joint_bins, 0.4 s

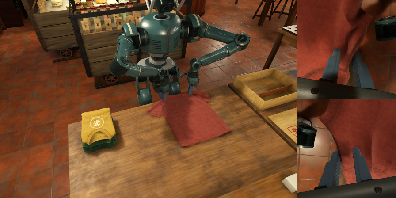R joints 93 23 -130 134 -131 59 8, 276 -71 826, 17 13 -98, 88 42 21, 22. L joints 86 44 -126 139 -135 63 -3, 275 133 825, 16 -13 -98, -92 33 -20, 22. Torso joints 403. Base. Camera 1132 -439 1691, -70 22 -68, 31 95 -2

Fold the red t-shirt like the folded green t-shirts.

130 132 128 129 143 120 119 52 130 131 127 128 145 123 119 58 128 128 128 128
